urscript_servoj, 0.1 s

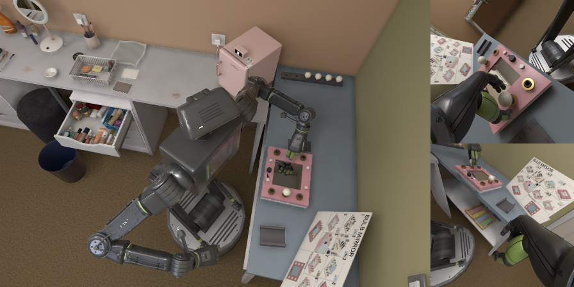R joints -40 56 22 135 86 -62 -24, 235 -244 119, -18 20 -96, 65 76 3, 26, tips 15 18 124, 15 75 126, 6 43 74, -10 40 66, -21 39 59. L joints -34 51 31 118 86 -83 -72, 261 387 90, 5 11 -99, -27 96 10, 49, tips 15 -14 124, 24 -78 125, 7 -78 125, -10 -40 61, -22 -40 56. Torso joints 441. Base. Camera 406 -414 1441, -31 38 -87, 78 62 0
servoj([-0.7008, 0.9859, 0.3756, 2.3596, 1.4970, -1.0855, -0.4261]) # right
rq_move(185) # right
set_thumb([0.015, 0.018, 0.124]) # right
set_index([0.015, 0.075, 0.126]) # right
set_middle([0.006, 0.043, 0.074]) # right
set_ring([-0.010, 0.040, 0.066]) # right
set_little([-0.021, 0.039, 0.059]) # right
servoj([-0.5940, 0.8897, 0.5488, 2.0519, 1.5057, -1.4411, -1.2603]) # left
rq_move(125) # left
set_thumb([0.015, -0.014, 0.124]) # left
set_index([0.024, -0.078, 0.125]) # left
set_middle([0.007, -0.078, 0.125]) # left
set_ring([-0.010, -0.040, 0.061]) # left
set_little([-0.022, -0.040, 0.056]) # left
set_torso([0.441])
set_base([0.000, 0.000, 0.0000])

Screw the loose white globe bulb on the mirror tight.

set_little([-0.022, 0.039, 0.059]) # right
servoj([-0.5413, 0.9911, 0.4204, 2.1392, 1.3076, -1.4360, -0.8709]) # left
rq_move(127) # left
set_thumb([0.015, -0.015, 0.124]) # left
set_index([0.024, -0.079, 0.125]) # left
set_ring([-0.010, -0.040, 0.063]) # left
set_little([-0.021, -0.039, 0.060]) # left
set_base([0.000, 0.000, 0.0002])
